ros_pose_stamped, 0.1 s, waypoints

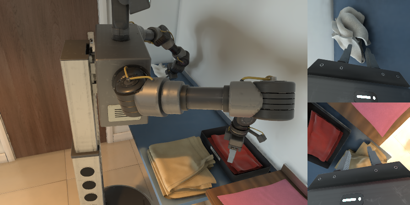R 465 -250 192, 0 0 -100, -52 -85 0, 50. L 440 727 37, -13 72 -68, 12 -67 -73, 41. Base. Camera -15 -912 924, 18 81 -56, 98 -18 5
right_pose: {position: {x: 0.4651, y: -0.2497, z: 0.1920}, orientation: {x: 0.962, y: -0.273, z: 0.001, w: 0.002}}
right_gripper: {position: 0.0501}
left_pose: {position: {x: 0.4402, y: 0.7268, z: 0.0370}, orientation: {x: -0.914, y: -0.079, z: 0.036, w: 0.397}}
left_gripper: {position: 0.0407}
base: {forward: 0.0000, left: 0.0000, turn_left: 0.000}

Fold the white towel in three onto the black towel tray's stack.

right_pose: {position: {x: 0.4652, y: -0.2496, z: 0.1921}, orientation: {x: 0.962, y: -0.273, z: 0.001, w: 0.002}}
left_pose: {position: {x: 0.4415, y: 0.7425, z: 0.0360}, orientation: {x: -0.913, y: -0.083, z: 0.037, w: 0.397}}
